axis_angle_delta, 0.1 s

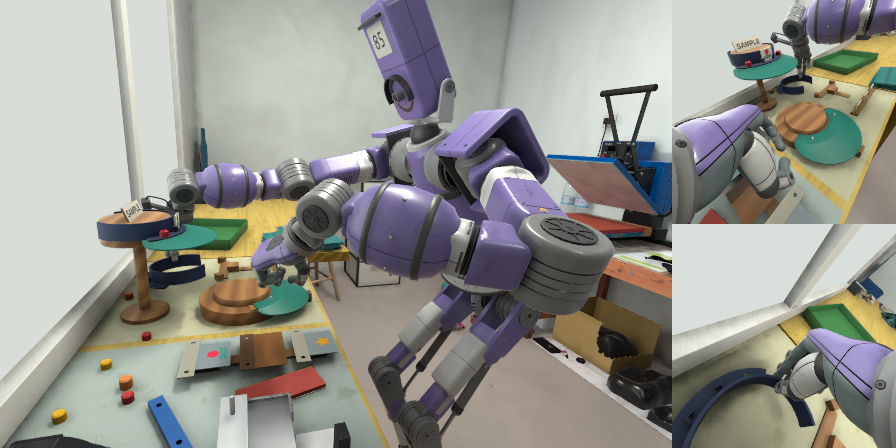R 711 -224 55, -2 9 -100, 30 -95 -9, 0, tips 15 40 124, 24 54 126, 6 54 125, -10 42 57. L 471 161 116, -23 -35 -91, -84 54 0, 3, tips 18 -34 106, 19 -60 107, 7 -44 74, -10 -40 66. Base. Camera 572 756 379, -30 -92 -24, -95 30 4

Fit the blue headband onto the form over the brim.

right position: -1.3 1.0 2.4; rotation: 0.00 0.00 1.00 4.0; thumb: 0.2 1.7 -0.6; index: -0.2 -0.9 -0.3; middle: 0.0 -0.7 -0.4; ring: 0.0 0.1 -0.1
left position: 0.0 0.0 0.0; gripper: 0.3; thumb: 0.0 0.0 0.0; index: 0.0 0.1 0.0; middle: 0.0 0.0 0.0; ring: 0.0 0.0 0.0
base: 0.0 0.0 0.0
